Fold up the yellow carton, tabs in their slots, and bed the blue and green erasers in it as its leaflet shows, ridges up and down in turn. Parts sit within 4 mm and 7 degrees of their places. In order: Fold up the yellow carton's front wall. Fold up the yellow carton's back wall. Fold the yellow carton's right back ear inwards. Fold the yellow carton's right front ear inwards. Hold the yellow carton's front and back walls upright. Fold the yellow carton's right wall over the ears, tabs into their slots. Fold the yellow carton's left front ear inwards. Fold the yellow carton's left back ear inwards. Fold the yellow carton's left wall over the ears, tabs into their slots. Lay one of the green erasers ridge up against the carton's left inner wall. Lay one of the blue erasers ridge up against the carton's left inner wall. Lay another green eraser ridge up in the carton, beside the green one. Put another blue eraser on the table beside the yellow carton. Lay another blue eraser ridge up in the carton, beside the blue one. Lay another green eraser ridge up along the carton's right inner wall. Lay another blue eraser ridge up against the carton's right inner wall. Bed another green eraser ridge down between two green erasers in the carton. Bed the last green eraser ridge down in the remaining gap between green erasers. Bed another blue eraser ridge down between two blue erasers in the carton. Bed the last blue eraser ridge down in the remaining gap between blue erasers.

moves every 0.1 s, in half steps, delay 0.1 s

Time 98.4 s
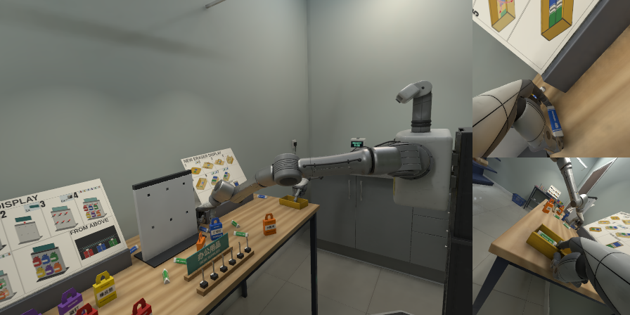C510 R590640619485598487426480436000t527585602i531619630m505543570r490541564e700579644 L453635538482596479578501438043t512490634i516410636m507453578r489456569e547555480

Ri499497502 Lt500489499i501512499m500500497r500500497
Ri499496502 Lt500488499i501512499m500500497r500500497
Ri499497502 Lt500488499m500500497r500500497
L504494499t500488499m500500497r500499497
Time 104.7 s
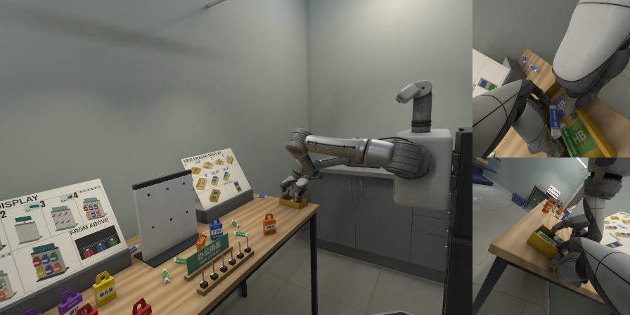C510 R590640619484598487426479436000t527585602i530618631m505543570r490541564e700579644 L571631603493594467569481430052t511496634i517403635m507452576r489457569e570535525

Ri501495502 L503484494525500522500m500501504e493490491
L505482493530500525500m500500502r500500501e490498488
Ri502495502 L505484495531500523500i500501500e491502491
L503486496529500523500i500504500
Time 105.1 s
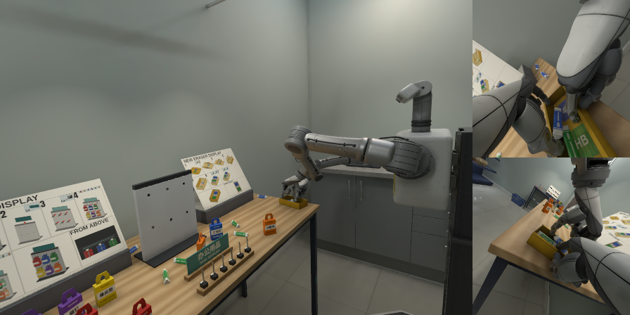C510 R590640619484598487426479436000t527585602i530618631m505543570r490541564e700579644 L571627603476596485570506429053t511495634i516399635m507453580r489456571e568533522

L498492500521500518500
L495498503513500510500
L493504507505500505500
Ri502495501 L491504509
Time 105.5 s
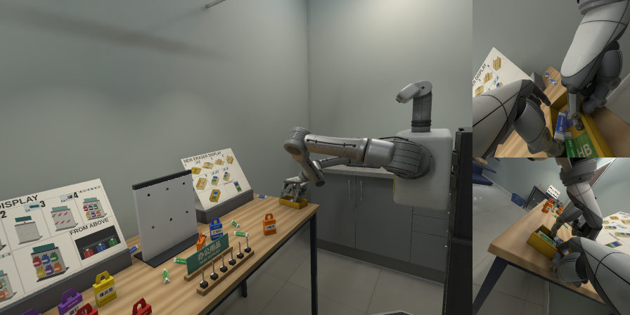C510 R590640619484598487426479437000t527585602i531618632m505543570r490541564e700579644 L569627604468595495569520430051t511495634i516403635m507453580r489456571e568535522

L491504509
L491502509502500500500
L493500507
L493500507
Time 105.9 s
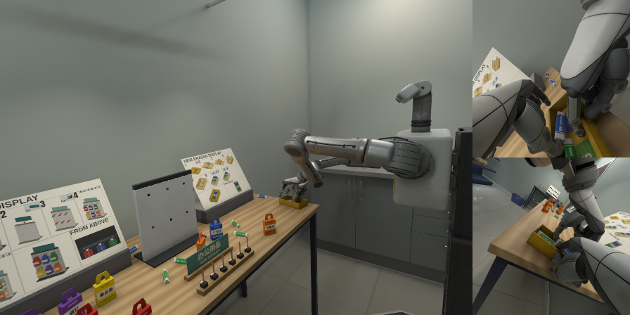C510 R590640619484598487425479437000t527585602i531618631m505543570r490541564e700579644 L567628607467594495569520430051t511495634i516403635m507453580r489456571e568536523

L493494505498500500500
L498482502495500495500
Ri502496502 L500462498487500490500e506462499
L501444494479500482500e509442495
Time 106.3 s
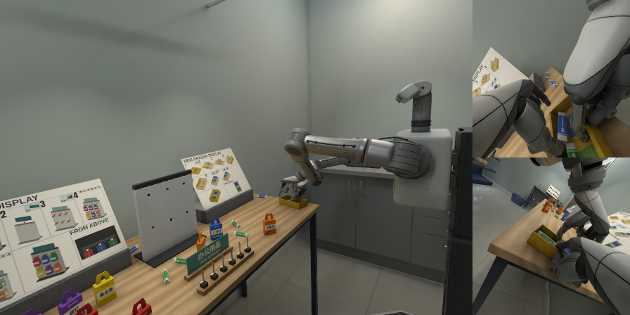C510 R590640619484598487425479437000t527585602i531618631m505543570r490541564e700579644 L567625607471595491569515429051t511495634i516403635m507453580r489456571e569533523

L503444494479500480500e511448498
L503466494488500488500
L503488496
hold
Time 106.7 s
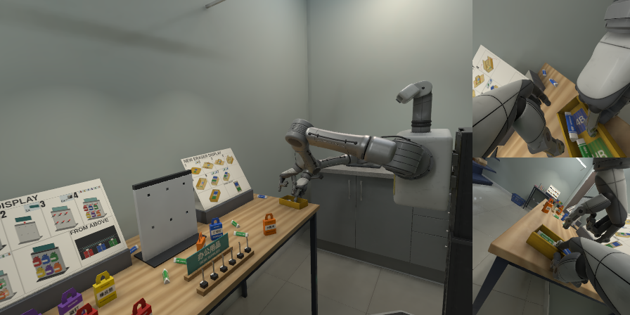C510 R590640619484598487426479437000t527585602i532619631m505543570r490541564e700579644 L568617606479596482570502428051t511495634i516403635m507453580r489456571e570525522

hold
L493512505513502510500
Ri500496501 L490522511523502520500
L490532511525502520500
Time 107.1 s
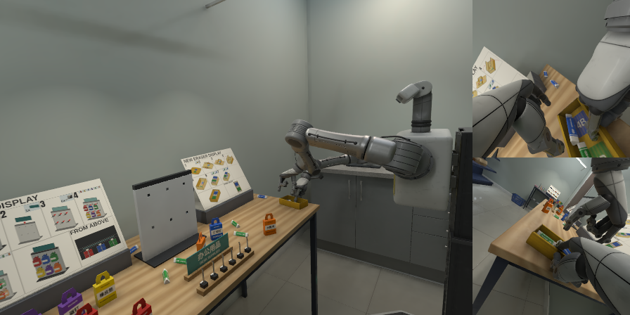C510 R590640619484598487426479436000t527585602i532619631m505543570r490541564e700579644 L566619608473596489569512428051t511495634i516403635m507453580r489456571e569528522

L493532507519502517500
L497530504513502510500
Ri500496502 L500524498
L501522496
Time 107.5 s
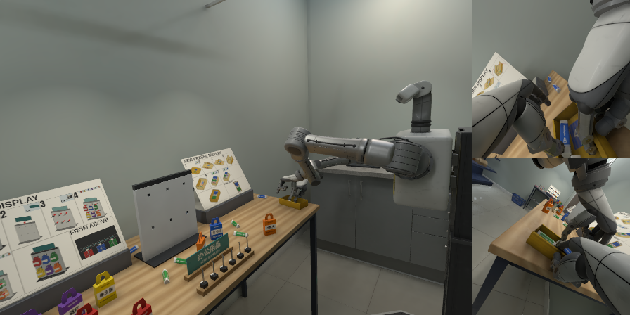C510 R590640619484598487426479436000t527585602i532619631m505543570r490541564e700579644 L565625610465594498567524429051t511495634i516403635m507453580r489456571e569536523

L501516496
L501496496e504494503
Ri500495501e492494501 L499472494i500501501
L499450494
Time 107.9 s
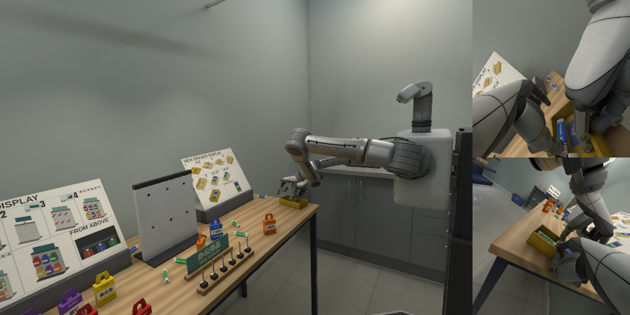C510 R590640619484598486426479436000t527585602i532619631m505543570r490541564e700578644 L565624610465594498567523429050t511494634i516403635m507453580r489456571e569534523

L501446494
L503464496
hold
Ri500495502
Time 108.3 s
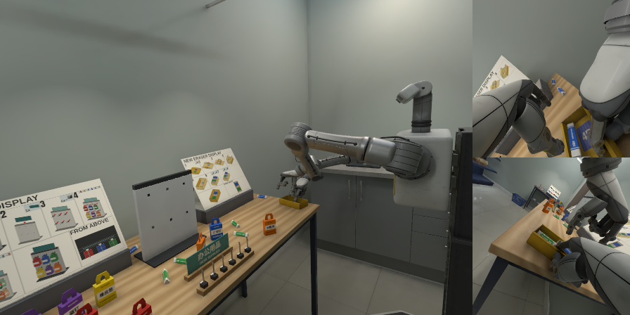C510 R590640619484598487426480436000t527585602i531619631m505543570r490541564e700578644 L565617609465594498567524429050t511494634i516404636m507453580r489456571e568529521

L500498498
L503498494498500498500
L515502484485498479500
L527508472470498461500e499482494
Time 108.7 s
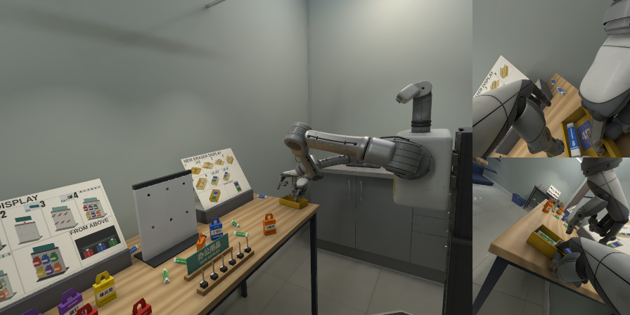C510 R590640619484598487426479436000t527585602i531619631m505543570r490541564e700578644 L567617608470595494568517429050t511495634i516404636m507453580r489456571e568528521

L536510465460498447500e501478494
L540512464458498445500
Ri500495502 L540516466462498447500
L535520471469500456500
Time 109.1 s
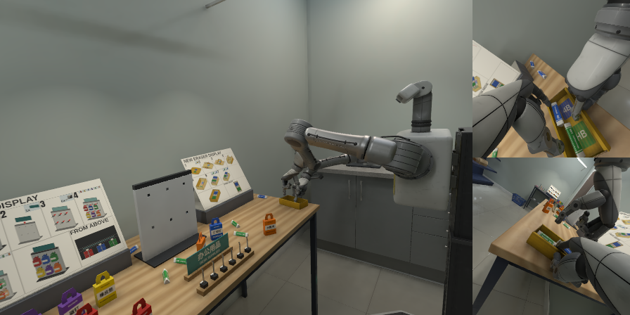C510 R590640619484598487426480436000t527585602i531619631m505543570r490541564e700578644 L576620601506595468567472431050t511495634i516404636m507453580r489456571e568526520

L521528481480500472500
L508534491
L501538496
L501534496e504524511
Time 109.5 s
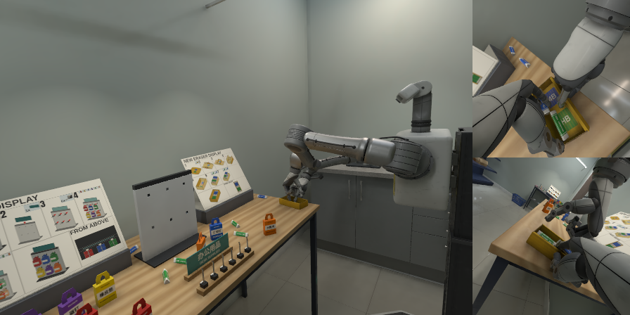C510 R590640619484598487426479436000t527585602i531619631m505543570r490541564e700578644 L579627598518590460563458434050t511495634i516404636m507453580r489456571e568532521

L501522494500500500500
L503508492
L504504488
L504504486
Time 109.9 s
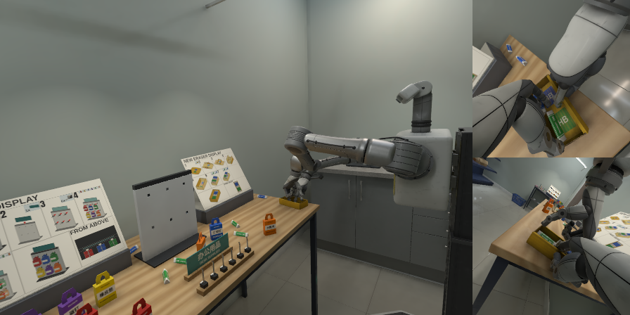C510 R590640619484598487426479436000t527585602i531619631m505543570r490541564e700578644 L580629598517590461563459434051t511495634i516403636m507453580r489456571e568532522

L506504487
L506504487
L506504487
L506504487i502502499
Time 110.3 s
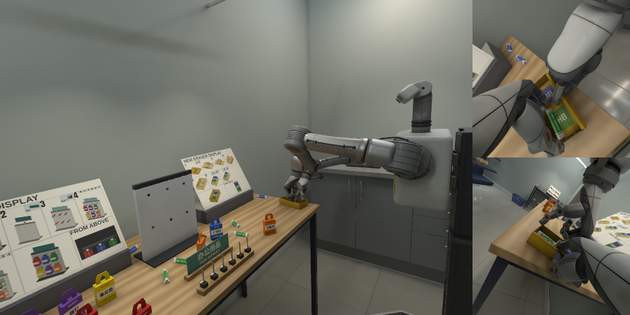C510 R590640619484598487426479436000t527585602i531619631m505543570r490541564e700578644 L581629596517590461563460434051t511495634i515402635m507453580r489456571e567532521

L506504489
L503504492i502502500
L500500500
Ri500495502 L499494506
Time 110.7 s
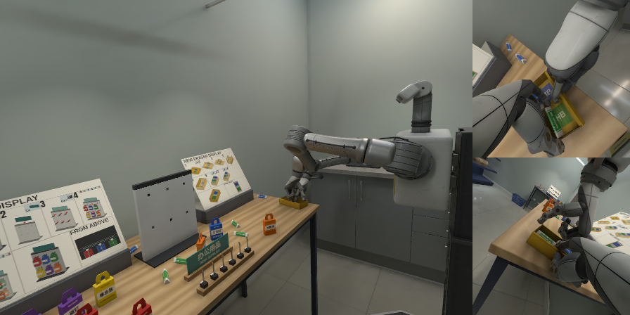C510 R590640619484598487426479436000t527585602i531619631m505543570r490541564e700578644 L581630596517590461563459434050t511495634i517404635m507453580r489456571e567532521

L501470506
L500444502i499500500
L500428498i499499500e503458492
L501430496e505458493
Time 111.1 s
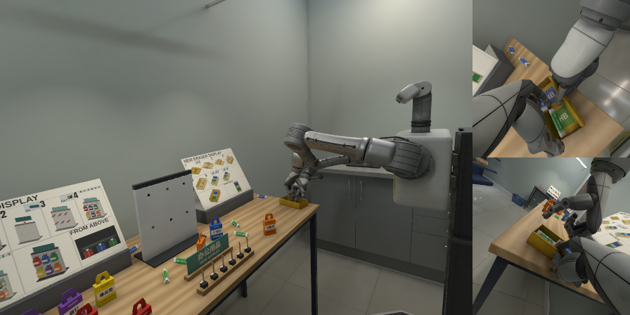C510 R590640619484598487426479436000t527585602i531619631m505543570r490541564e700578644 L581621597518590460563459434050t511495634i517404635m507453580r489456571e568527520

L500454498
L500482498
hold
hold
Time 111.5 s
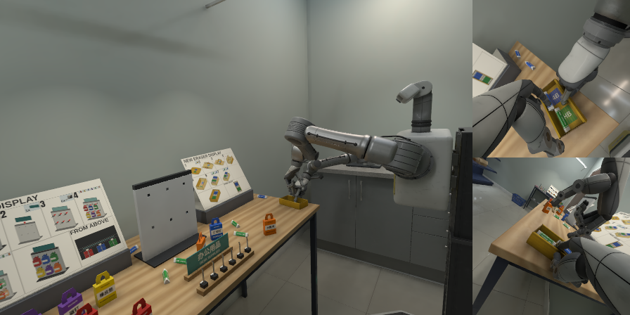C510 R590640619484598487426479436000t527585602i531619631m505543570r490541564e700578644 L581615597518590460563458434050t511495634i517403635m507453580r489456571e568523519

L483510505518500515500
L467520515536500530500
L461526518546500540500
L461528518548500542500
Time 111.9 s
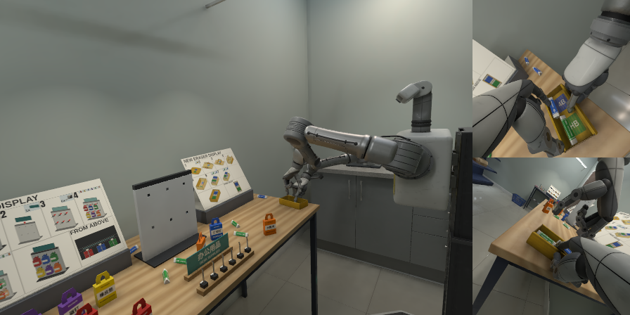C510 R590640619484598487426479436000t527585602i531619631m505543570r490541564e700578644 L575618600501598478568483429050t511495634i516403635m507453580r489456571e566524516

L465530519547500538500
L471532516541502533500
L482534509527502521500e490556500
L493532503
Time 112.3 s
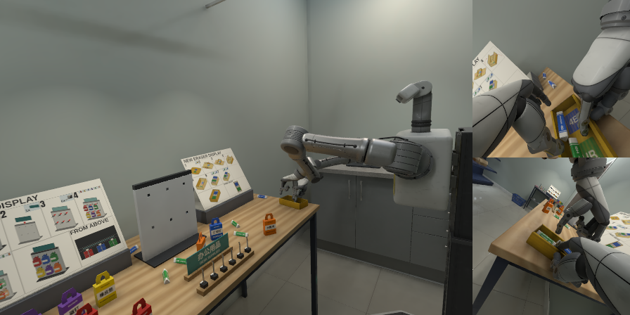C510 R590640619484598487426479436000t527585602i531619631m505543570r490541564e700578644 L568625605478598504568518429050t511495634i516403635m507453580r489456571e563534515

Ri499495502 L498520502504500503500
L496508501
L495500503
L495500503
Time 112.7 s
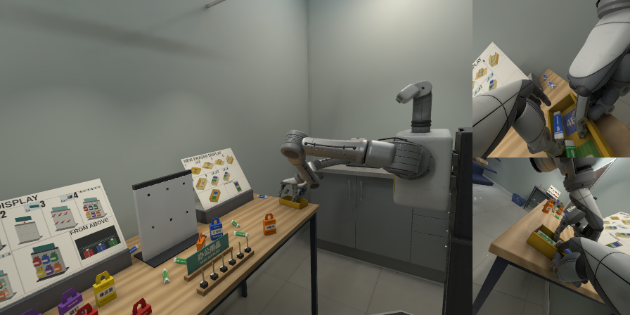C510 R590640619484598487426479436000t527585602i531619631m505543570r490541564e700578644 L567627606477597505567520429050t511495634i516403635m507453580r489456571e563537516

L495500503
L495500503
L496502501
Ri500494501 L498504500
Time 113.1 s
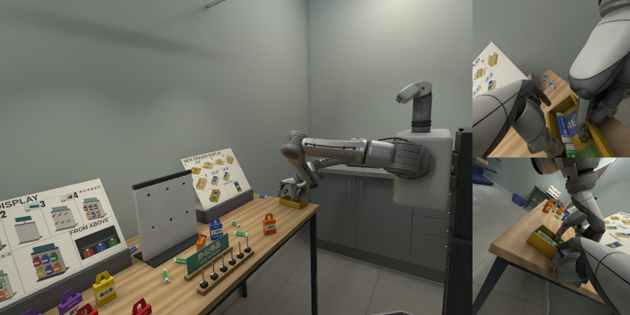C510 R590640619484598487426479436000t527585602i531619631m505543570r490541564e700578644 L566628607477597505567519429050t511495634i516403635m507453580r489456571e563537516

hold
hold
Ri500494502 L503494494
Ri500493502 L506488491
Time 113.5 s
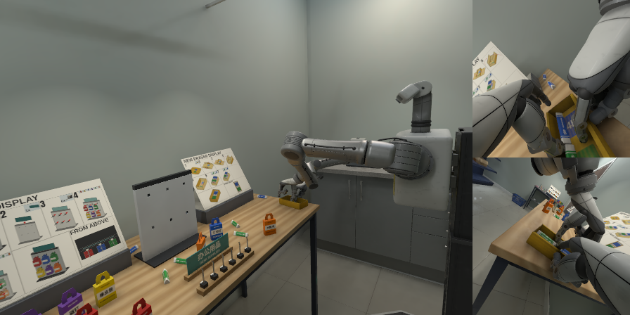C510 R590640619484598487426480436000t527585602i531618630m505543570r490541564e700578644 L566628607477597505567520429050t511495634i516403635m507453580r489456571e563538516

L506472491
Ri500493503 L503458494e501472496
Ri500493503 L500452498e503466496
L500454498e503466494
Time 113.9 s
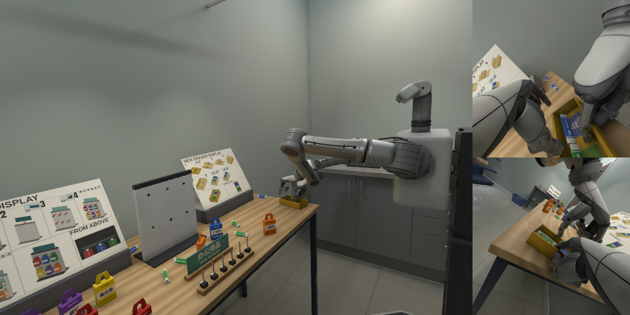C510 R590640619484598487426480436000t527585602i531618631m505543570r490541564e700578644 L567621606477597505567520429050t511495634i516403635m507453580r489456571e563532515

Ri500495502 L500470498
hold
hold
hold
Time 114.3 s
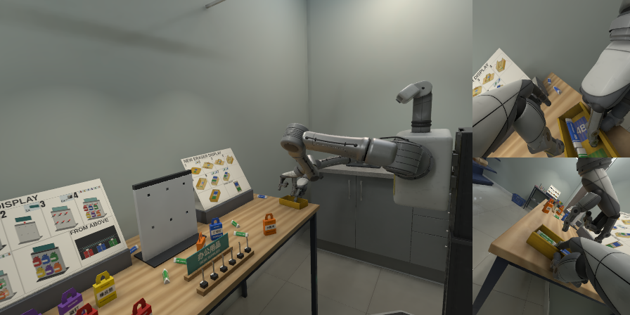C510 R590640619484598487426479436000t527585602i531619631m505543570r490541564e700578644 L567617606477597505567520429050t511495634i516403635m507453580r489456571e563529514

R502492498507500493500 L476490470500496498500t500501500
R502476498510500489500i499494502 L453480442501492496500t499504500i499496500e468482444
R499456496510500489500 L429478414501488492500t499508500i500492500e458478418
R501440496505500493500i499499500 L421482400499486492500t498510500i500490500e458482408
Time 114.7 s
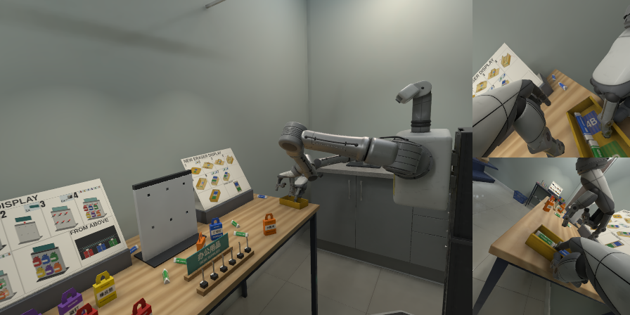C510 R590636619489599491425486436000t527585602i531613633m505543570r490541564e699573645 L559615597479598504571518432057t511499634i516399635m507453580r489456571e558526504

R512430502503502496500i500504499 L414490393499484492500i500493500e459490400
R527430510498504500500i501505498 L414494393499484492500e466492399
R553442523495510503500 L414498393499484492500t500501500i500499500e472492398
R576458532493514503500i500502499 L414498393499484492500e478494397
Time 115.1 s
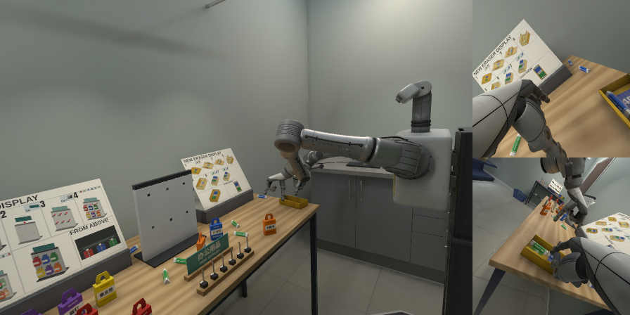C510 R595622622489599491422486438000t527585602i531618631m505543570r490541564e706565647 L542614575485599503579514441068t509506634i516392635m507453580r489456571e551523481

R589466537491516505500i500501500 L416500395499484492500e485494402
R591470539491516505500 L416500393499484492500e491496405
R589468539491516505500 L414498395499484492500e497496408
R587468538491516505500 L414498393499484492500e502496413
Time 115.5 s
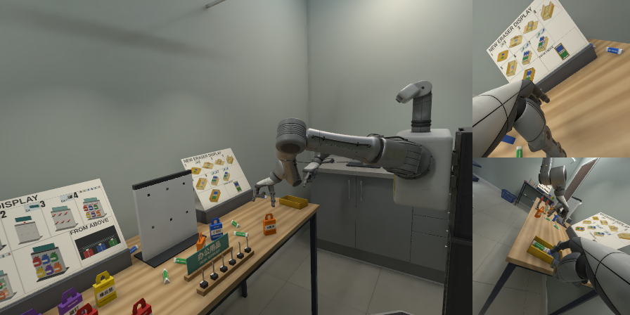C510 R613616630484598487417480449000t527585602i531619631m505543570r490541564e727558648 L525614553491600501586509450068t509506634i516391635m507453580r489456571e549522460

R587470538489516504500 L414500395499484492500e505498420
R581472535491516503500 L415502397499484492500e507500428
R553482523494510501500 L421516402499486492500e506508440
R521492507 L427532409499488494500e503516456
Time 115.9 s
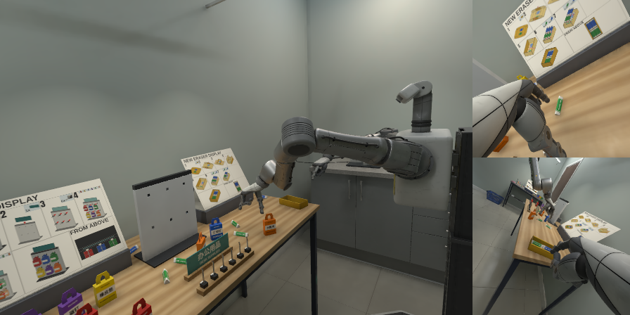C510 R628610637480597484412475459000t527585602i531619631m505543570r490541564e744551645 L508615531497600501591503460068t509506634i516391635m507453580r489456571e551522444

L437544423499488496500e499524471
L449548439499490496500e497528483
L473528465e497518493
L494508485e498510500
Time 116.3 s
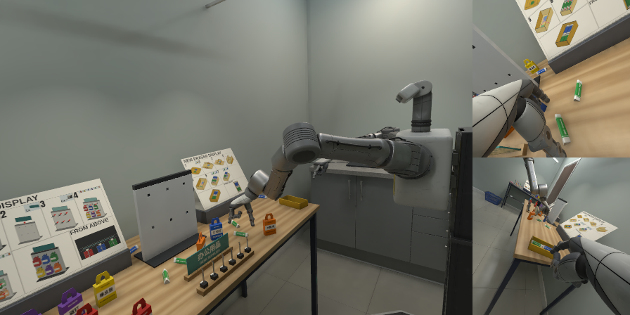C510 R628610637481597483412475459000t527585602i531619631m505543570r490541564e744551645 L498624519501600500594499465068t509506634i516391635m507453580r489456571e551526439

L503496496e499500504
hold
hold
hold
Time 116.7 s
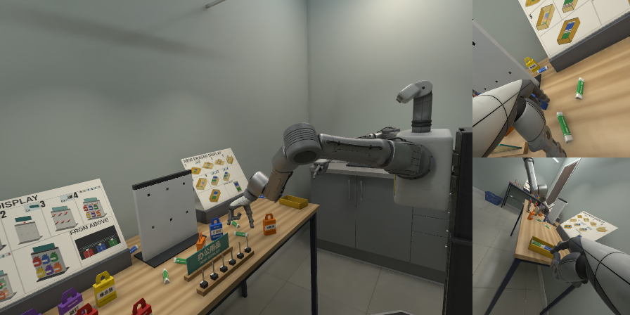C510 R628610637481597483412475459000t527585602i531619631m505543570r490541564e744551645 L498624518500600500594500465068t509506634i516391635m507453580r489456571e551526439

hold
L502498500
R502500500 L504498501
R502500500
hold
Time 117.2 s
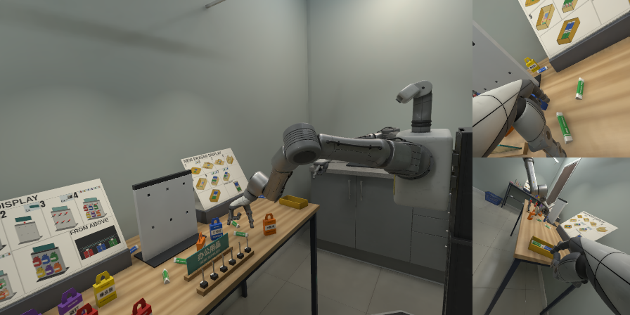C510 R628610637481597483412475459000t527585602i531619631m505543570r490541564e744551645 L498624519500600500594500465068t509506634i516391635m507453580r489456571e551526439

hold
L500518498t500496500i500505500
R502498498 L500538500t501493500i500508500
L500544500t501491500i500510500
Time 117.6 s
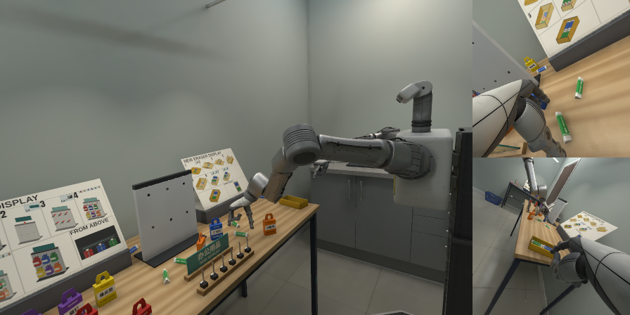C510 R628610637480597483412475459000t527585602i531619631m505543570r490541564e744551645 L498627519500600499594500465061t510502634i516397635m507453580r489456571e550528440

L500536500t502490500i500510500
L502528498t502490500i500510500
L504524499t502489500i500505500
L502512498t501496500i500505500
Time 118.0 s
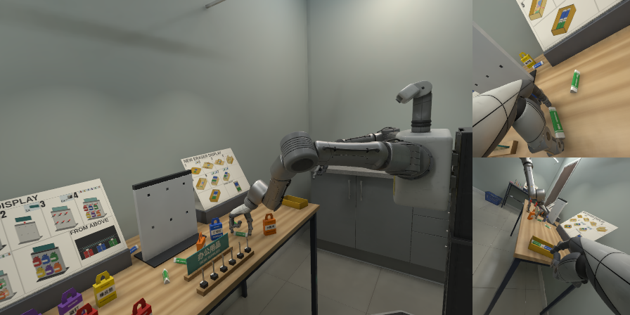C510 R628610637481597483412475459000t527585602i531619631m505543570r490541564e744551645 L498634519500600499594500465044t512491634i516408635m507453580r489456571e549533441

Lt500499500i500503500
Lt500496500i501508500m500500499r500500499
Lt500491500i501512500m500500496r500500497
Lt500489500i501513500
Lt500489499m500500497r500500497
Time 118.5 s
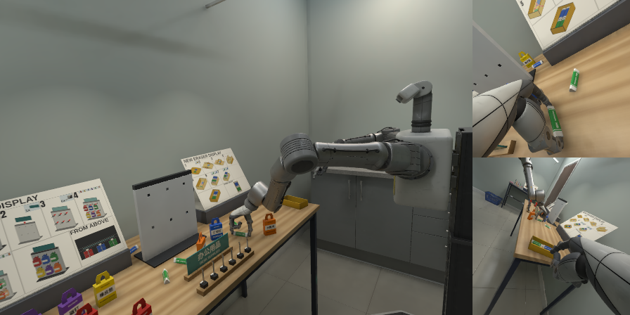C510 R628610637481597483412475459000t527585602i531619631m505543570r490541564e744551645 L498635519500600500594500465042t512490634i516410635m507453577r489456569e549534441

Lt500489499i501512499m500500497r500500497
Lt500489499m500500497r500500497
Lt500490500m500500497r500500497
L502496500t500490500m500500497r500499497
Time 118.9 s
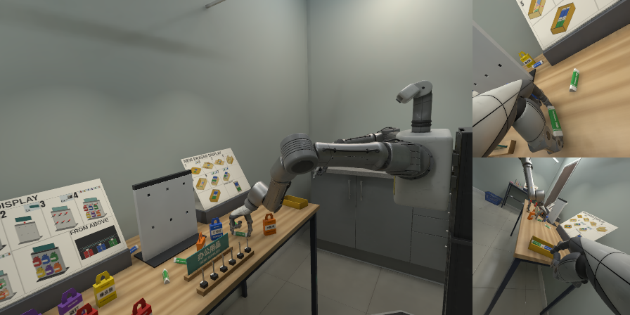C510 R628610637481597483412475459000t527585602i531619631m505543570r490541564e744551645 L498635519500600500594500465041t512489634i517410635m507453573r489456565e549534441

L507472505500502500500t500490500m500500497r500499497e501482506
L518446515t500489499m500500497r500499497e505464505
L543434537500506500500t500489499m500499497r500499498e506458513
L565438561500510500500t500489499e503462531
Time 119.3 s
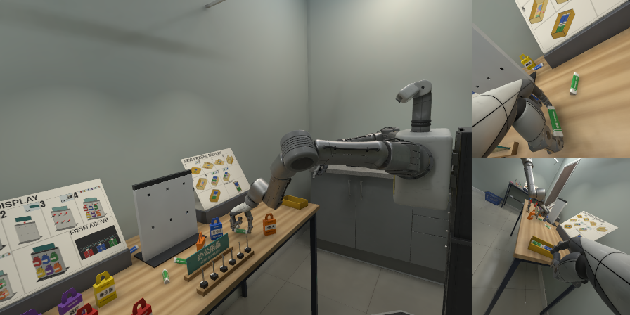C510 R628610637481597483412475459000t527585602i531619631m505543570r490541564e744551645 L500628521500600500593500464041t512489634i517411635m507453570r489455561e550528441

L582454580500514500500t500489499r500498499e498472548
L591474588500514500500t500489499e494486562
L595490592500514498500t500489500e493496572
L595494592500514498500t500489500e494502578
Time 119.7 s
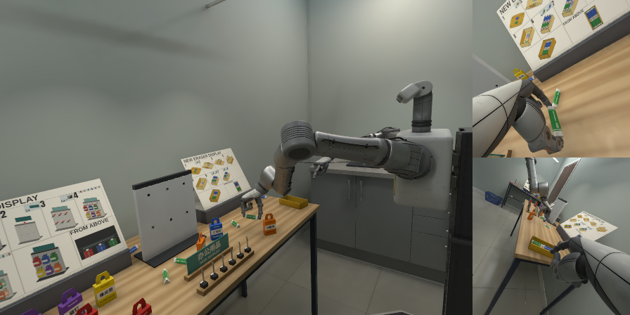C510 R628610637481597483412475459000t527585602i531619631m505543570r490541564e744551645 L517620538499600500590501456041t512489634i517411635m507452568r489453560e549524451

L597498593500514500500t500489500e496504586
L595498590500514500500t500489499e500504589
L595496592500516500500t500489499e505504594
L595498590500516498500t500489499e509508595
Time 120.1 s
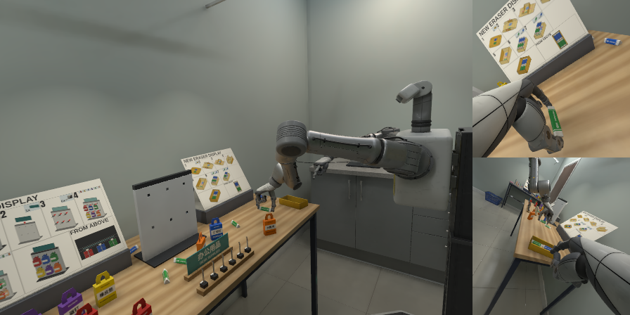C510 R628610637481597483412475459000t527585602i531619631m505543570r490541564e744551645 L535620558500600500585500447042t512489634i517411635m507452568r489453560e549524469

L597498591500514498500t500489499e515504598
L595498590500514500500t500489499e520506601
L595498590502514500500t500489499e528508604
L593500590502514500500t500489500
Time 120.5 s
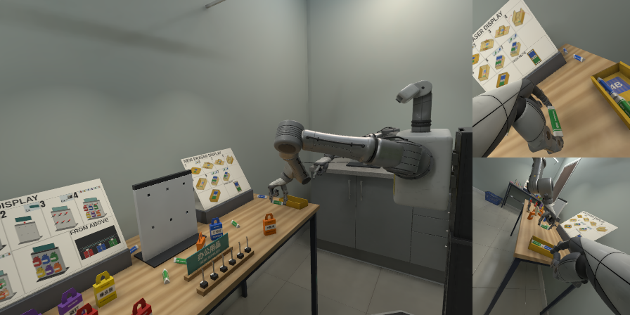C510 R628610637481597483412475459000t527585602i531619631m505543570r490541564e744551645 L555620578500600500579500438041t512489634i517411635m507452568r489453560e552525489

L588504585502514500500t500489500
L585508578500514500500t500489500e537518587
L574514569500512500500t500489499e538518579
L561516559502510500500t500489499e534522566
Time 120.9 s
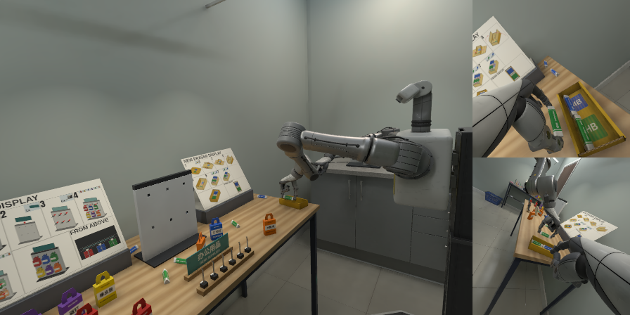C510 R628611637481597483412475459000t527585602i531619631m505543570r490541564e744551645 L572622596500600499572499431042t512489634i517411635m507452568r489453560e559528508

L537510532t500489499
L513502508t500489499
L501498496t500489499
Lt500489499
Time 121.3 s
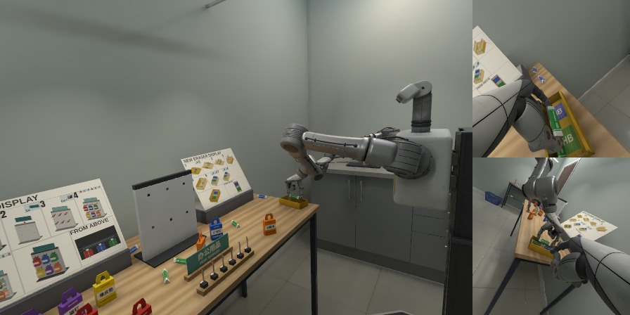C510 R628610637480597483412475459000t527585602i531619631m505543570r490541564e744551645 L579624602500600500570500429041t512489634i517411635m507452568r489453560e562530512

Lt500489499
Lt500489500
L500512498t500489500
L498532498t500489500
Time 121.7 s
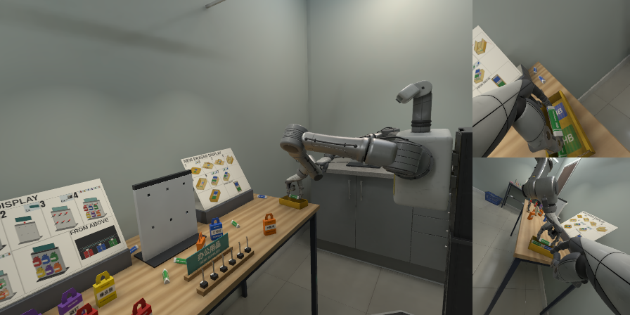C510 R628610637480597483412475459000t527585602i531619631m505543570r490541564e744551645 L579624602500600500570500429042t512489634i517411635m507452568r489453560e562531513

L496544497t500489499
L496540497t500489499
L500530498t500489499
L502518498t500489499
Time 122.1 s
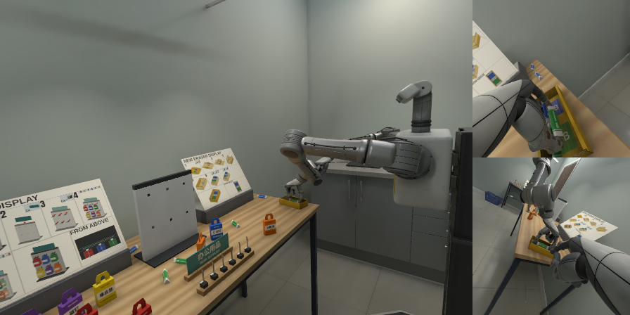C510 R628611637481597483412475459000t527585602i531619631m505543570r490541564e744551645 L578632602500600500570500429041t512489634i517411635m507452568r489453560e561538514

L501508496t500489499
L501502496t500489499e503498505
Lt500489500e505498507
Lt500489500
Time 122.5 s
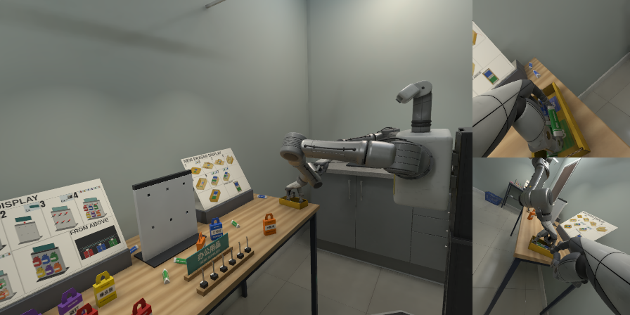C510 R628610637480597483412475459000t527585602i531619631m505543570r490541564e744551645 L578634602500600500570500429041t512489634i517411635m507452568r489453560e562538514

Lt500489500
Lt500489499
Lt500492500i500508500
Lt500497500i500503500
Lt500501500i500499500
hold
Lt500501500
Li500499500
